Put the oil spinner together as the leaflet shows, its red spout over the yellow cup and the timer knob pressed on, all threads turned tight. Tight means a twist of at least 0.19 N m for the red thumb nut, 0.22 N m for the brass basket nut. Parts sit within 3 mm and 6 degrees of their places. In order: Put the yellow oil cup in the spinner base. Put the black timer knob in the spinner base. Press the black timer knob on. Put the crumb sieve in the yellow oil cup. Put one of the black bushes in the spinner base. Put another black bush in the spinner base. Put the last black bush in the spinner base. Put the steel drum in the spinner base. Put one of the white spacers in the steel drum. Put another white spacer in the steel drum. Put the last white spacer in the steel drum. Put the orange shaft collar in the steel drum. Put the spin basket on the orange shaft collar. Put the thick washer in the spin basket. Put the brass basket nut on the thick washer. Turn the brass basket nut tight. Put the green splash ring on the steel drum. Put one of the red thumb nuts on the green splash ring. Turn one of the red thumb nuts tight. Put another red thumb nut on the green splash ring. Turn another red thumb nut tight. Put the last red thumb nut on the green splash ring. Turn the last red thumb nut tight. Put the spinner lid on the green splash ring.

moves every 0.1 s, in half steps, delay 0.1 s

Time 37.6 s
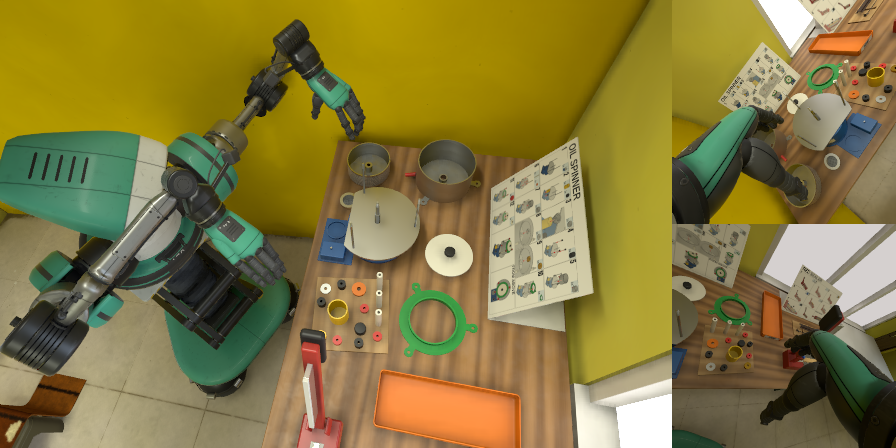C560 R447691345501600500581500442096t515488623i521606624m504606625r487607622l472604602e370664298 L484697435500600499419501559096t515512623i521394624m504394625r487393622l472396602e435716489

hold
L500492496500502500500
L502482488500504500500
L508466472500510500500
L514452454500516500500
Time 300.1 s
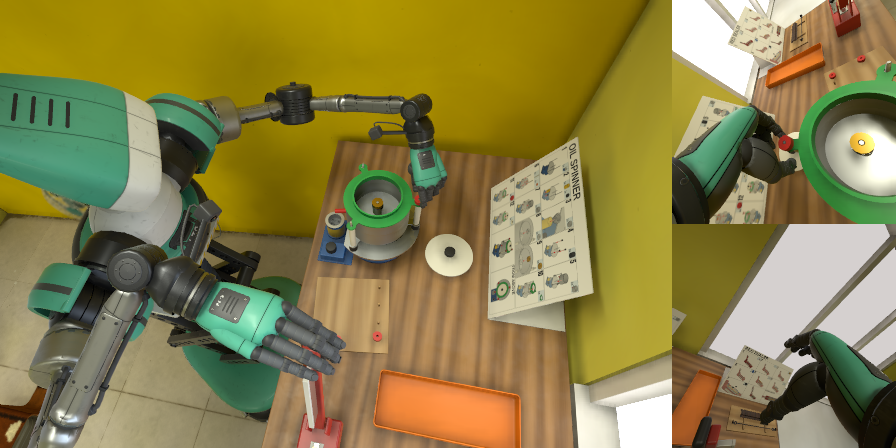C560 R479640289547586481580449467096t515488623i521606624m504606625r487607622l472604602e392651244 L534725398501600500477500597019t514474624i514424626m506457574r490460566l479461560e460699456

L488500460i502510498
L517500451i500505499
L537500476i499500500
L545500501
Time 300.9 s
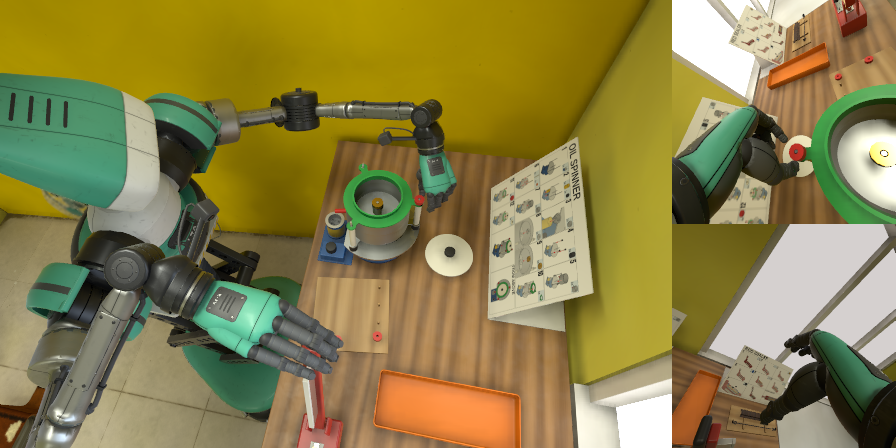C560 R478640289547586480580449467096t515488623i521606624m504606625r487607622l472604602e392651244 L541725394500600500477500597018t515477624i515432625m506457574r490460566l479461560e464698449

L463500522t500499500
L452500500t502501500
L447500499i501503500
L459500490i502507499
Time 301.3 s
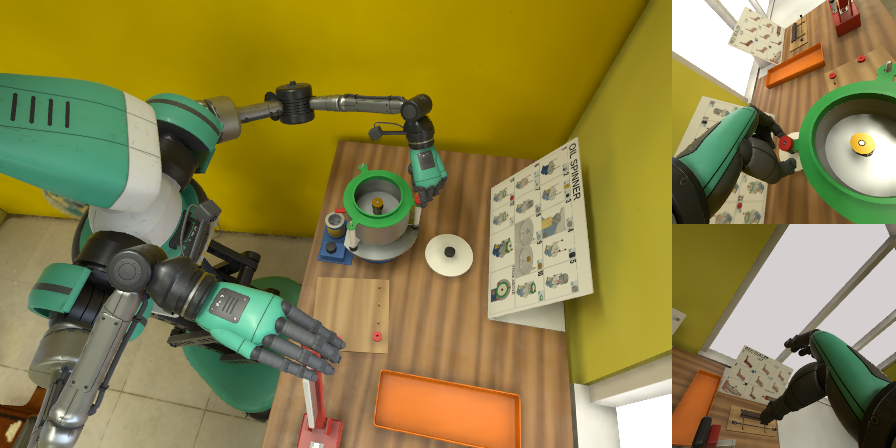C560 R479640289547586481580449467096t515488623i521606624m504606625r487607622l472604602e392651244 L534725398501600500477500597019t514474624i514425626m506457574r490460566l479461560e460699456

L488500458i502509499
L517500451
L537500476i499501500
L547500502i499499500
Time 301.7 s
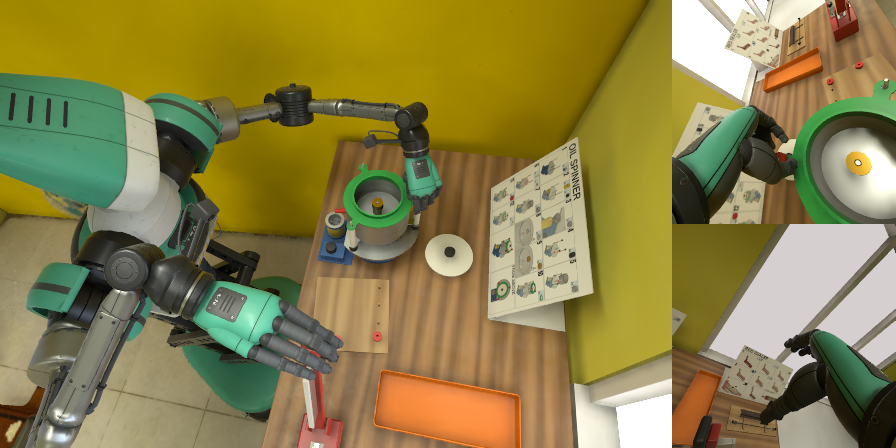C560 R478640289547586481580449467096t515488623i521606624m504606625r487607622l472604602e392651244 L533725392500600500477500597015t515475624i516433625m506457574r490460566l479461560e460700456

L551498503
L538500514t493495500
L512500540t494492499
L484500547t497494499
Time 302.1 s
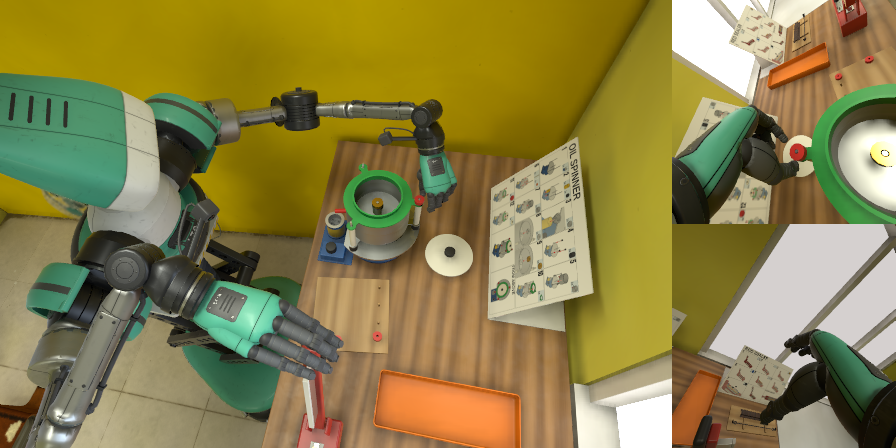C560 R478640289547586480580449467096t515488623i521606624m504606625r487607622l472604602e392651244 L541725394500600500477500597017t515476625i515432625m506457574r490460566l479461560e464698449

L463500524t500499500
L452500500
L447500499t502501500
L460500488i502508499
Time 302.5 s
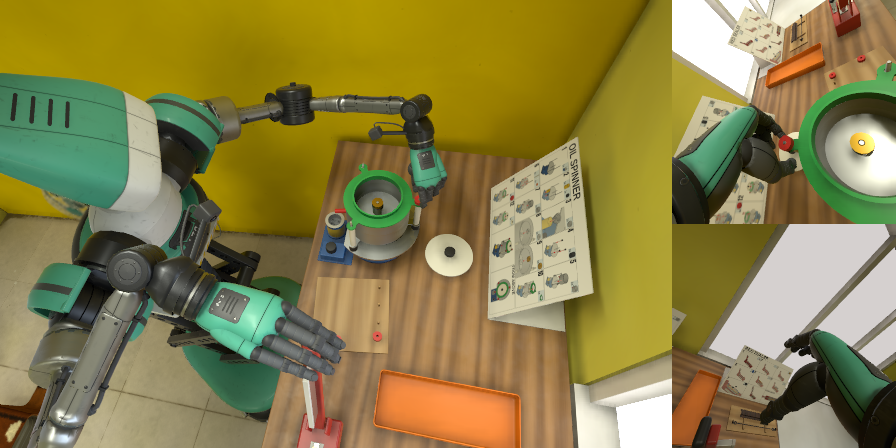C560 R479640288547586481580449467096t515488623i521606624m504606625r487607622l472604602e392651244 L534725398501600500477500597019t514474624i514425626m506457574r490460566l479461560e460699456

L488500458i502510499
L517500451i500505499
L537500476i499500500
L545500501
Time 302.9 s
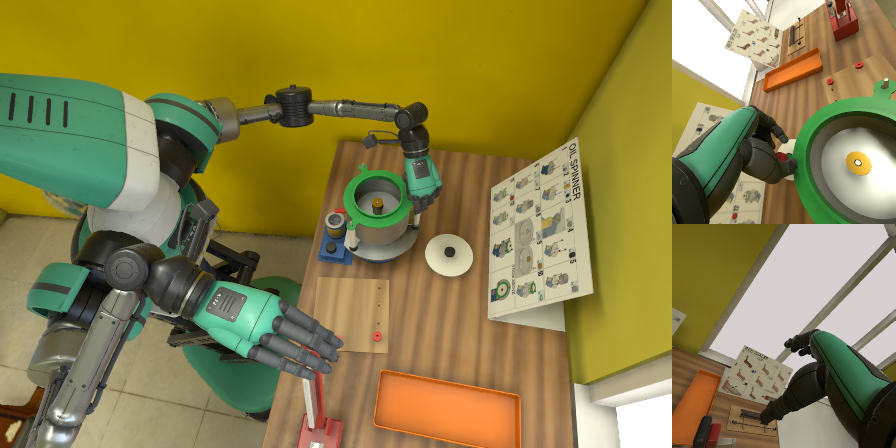C560 R478640289547586481580449467096t515488623i521606624m504606625r487607622l472604602e392651244 L533725392500600500477500597014t515475624i516434625m506457574r490460566l479461560e460701455

L549500502t497499500
L538500514t493496499
L514500541t493492499e496490517
L486500548t496493499
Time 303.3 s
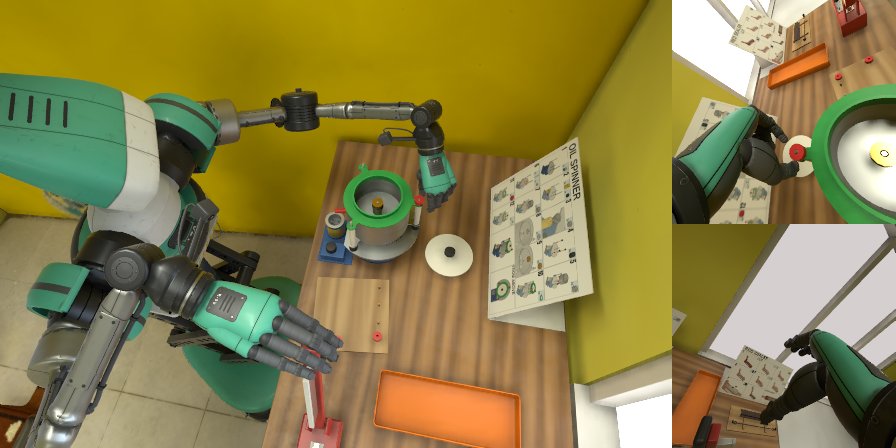C560 R478640289547586480580449467096t515488623i521606624m504606625r487607622l472604602e392651244 L541725394500600500477500597018t515477624i515432625m506457574r490460566l479461560e464698449

L465500524t500498500
L453498498t502501500
L445500496
L456500495i502507499
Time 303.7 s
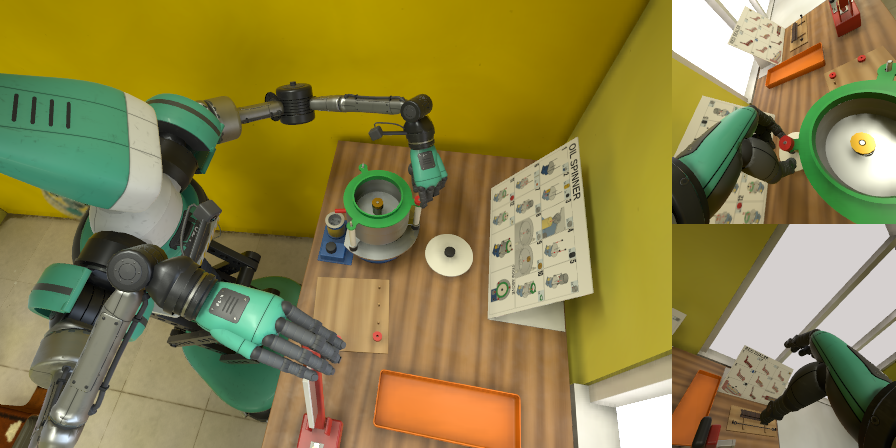C560 R479640289547586481580449467096t515488623i521606624m504606625r487607622l472604602e392651244 L534725398501600500477500597018t515474624i514425626m506457574r490460566l479461560e460699456

L480500480i502509499
L499500473i501504499
L505500481i499500500
hold
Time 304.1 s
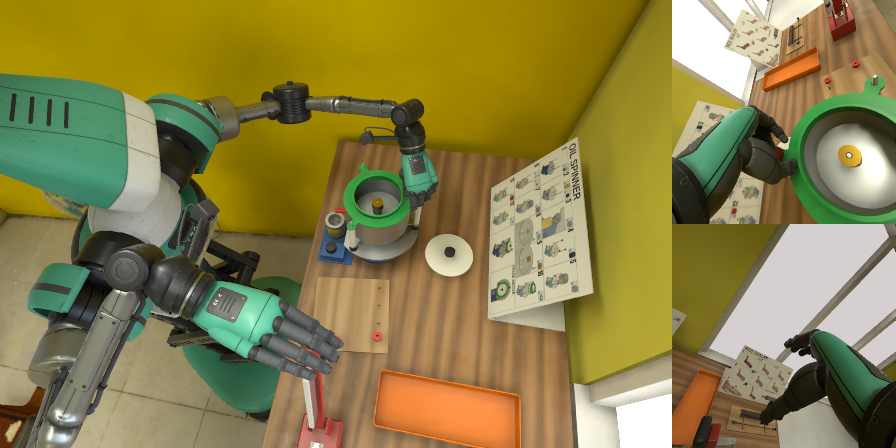C560 R478640289547586481580449467096t515488623i521606624m504606625r487607622l472604602e392651244 L530725395500600500477500597015t515475624i516433625m506457574r490460566l479461560e458700458

hold
hold
L503498486498498500500
L513498474496498499500
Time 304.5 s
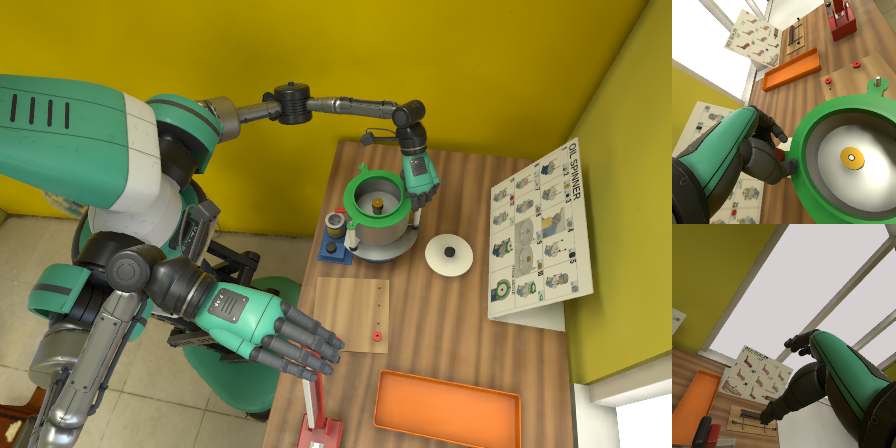C560 R479640289547586481580449467096t515488623i521606624m504606625r487607622l472604602e392651244 L531725394500600500477500597016t515475624i515432625m506457574r490460566l479461560e458700458

L527500484
L538500504
L546500508
L550500507t493498500
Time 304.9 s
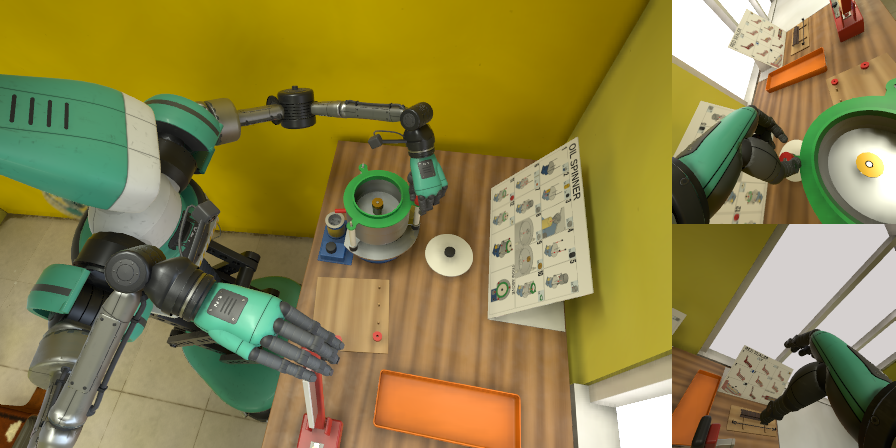C560 R478640288547586481579449467096t515488623i521606624m504606625r487607622l472604602e392651244 L536725392500600498476502597019t522478625i515432625m506457574r490460566l479461560e461700454

L530500528t490494499
L502502550t492490499
L474500539t499497500
L455498507t501500500
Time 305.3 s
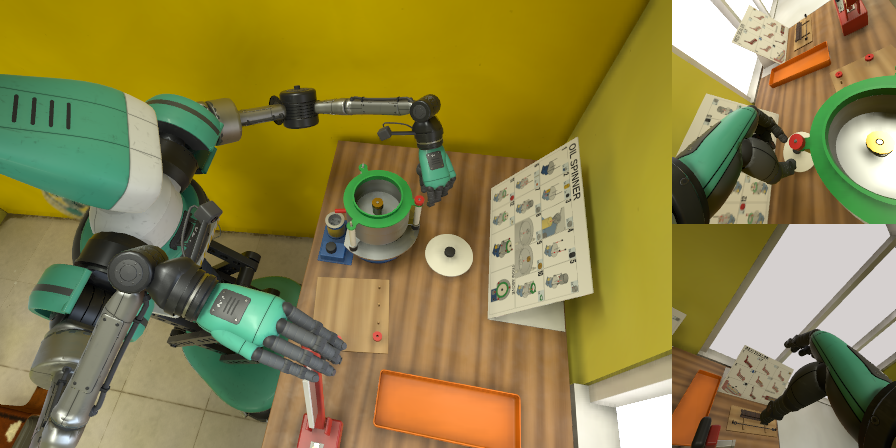C560 R479641288547586481580449467096t515488623i521606624m504606625r487607622l472604602e392651244 L540725399500600498476502597015t513474624i515432625m506457574r490460566l479461560e462698452

L448496495t502501500
L449500497e474502537
L468500488i502509499
L494498474i502508499
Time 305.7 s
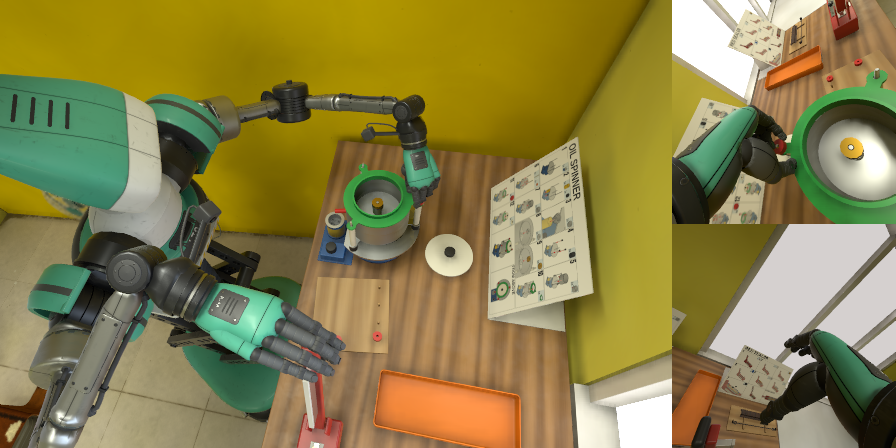C560 R479640288547586481580449467096t515488623i521606624m504606625r487607622l472604602e392651244 L531725398501600499476502597017t514474624i515429626m506457574r490460566l479461560e457700460

L522500479i500503500
L538500495i499499500
L530502504i499498500
hold
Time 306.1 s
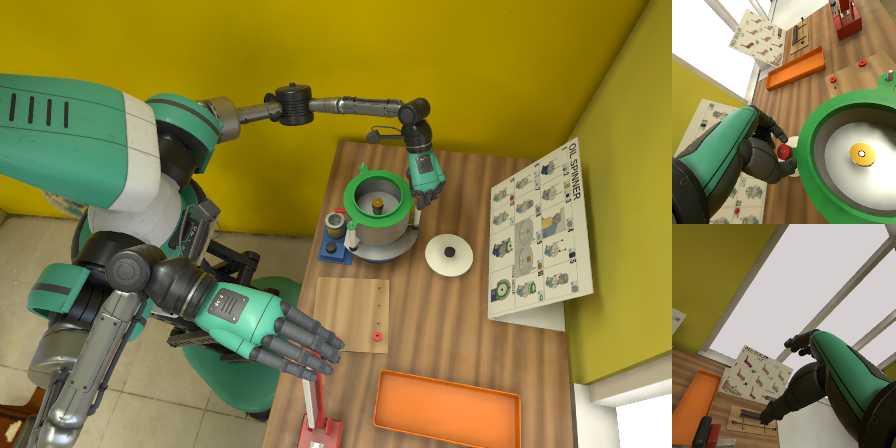C560 R479640288547586481580449467096t515488623i521606624m504606625r487607622l472604602e392651244 L535725395500600498476502597015t514474624i515432625m506457574r490460566l479461560e459700456

hold
hold
L500498500
hold
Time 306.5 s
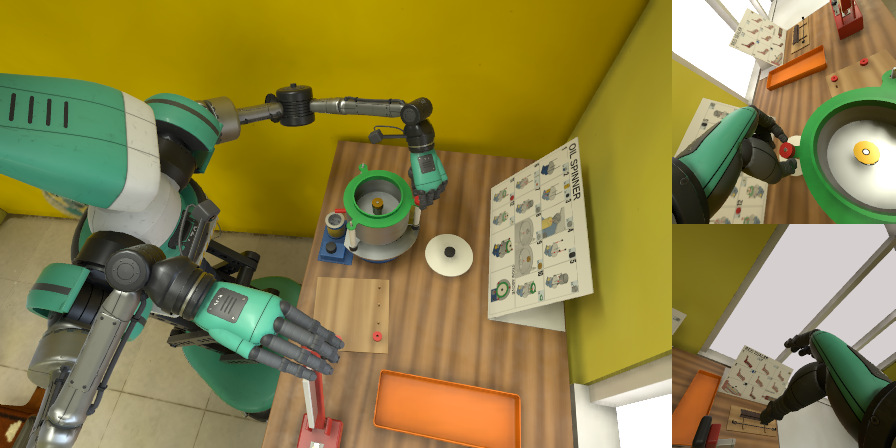C560 R478640289547586481580449467096t515488623i521606624m504606625r487607622l472604602e392651244 L536725395501600498476502597015t514474624i515432625m506456574r490460566l479461560e460699455

L502498500502500500500
L501498502502486500500
L501498502500458500500
L500500502500436500500
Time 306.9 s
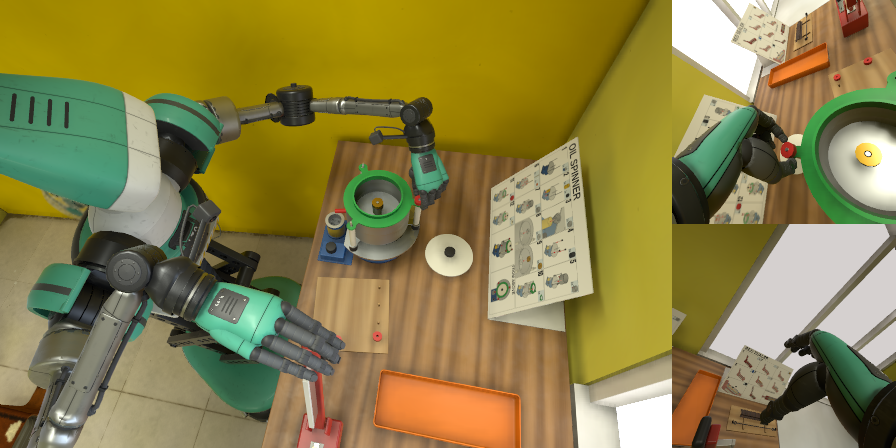C560 R479640288547586481580449467096t515488623i521606624m504606625r487607622l472604602e392651244 L536725395500600499470501595015t514474624i515432625m506456574r490460566l479461560e460699455

L498498501500428500500
L498498501500428500500
L500500500500428500500
L500500500500426500500
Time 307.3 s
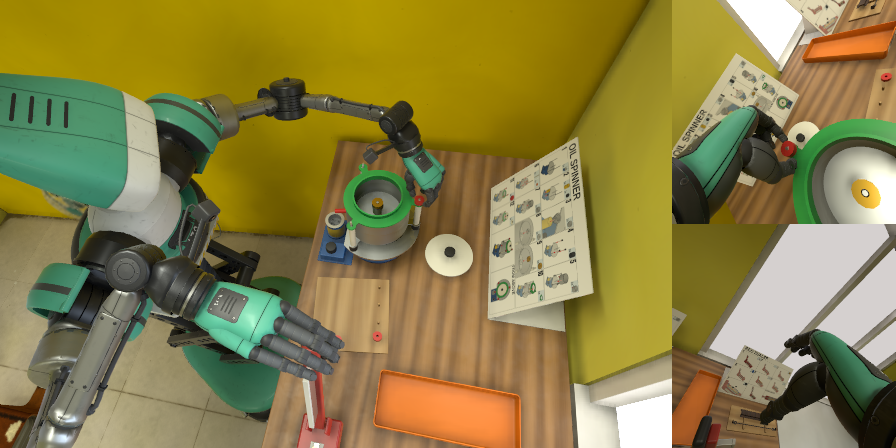C560 R479640289547586481580449467096t515488623i521606624m504606625r487607622l472604602e392651244 L536725396500600499428500569015t514474624i515432625m506456574r490460566l479461560e455700462

L500500500500426500500
L498500500500428500500e506498493
L499500498500428500500
L500498498500442498500
